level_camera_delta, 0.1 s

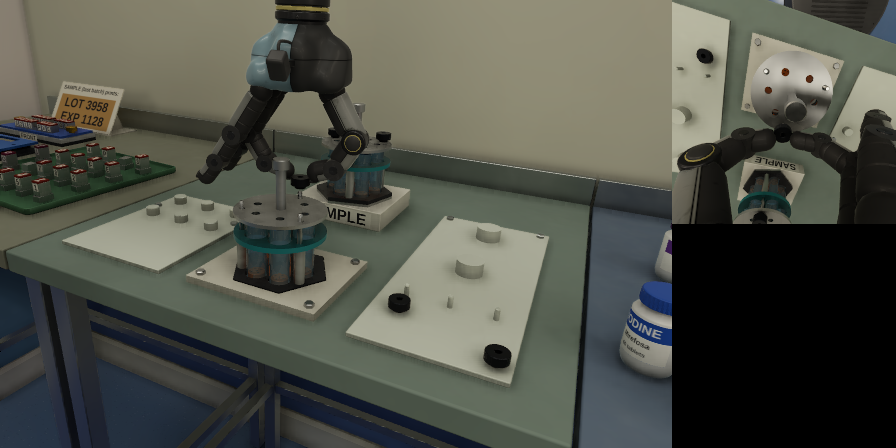R -37 181 601, 0 100 0, -97 0 24, 16, tips 0 -22 158, 30 109 170, 0 17 160, -30 110 169. Camera 295, 2 37 93, 100 -4 0

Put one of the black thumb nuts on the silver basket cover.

R500504502500500500485t500503498i500503498m500495497r500501499
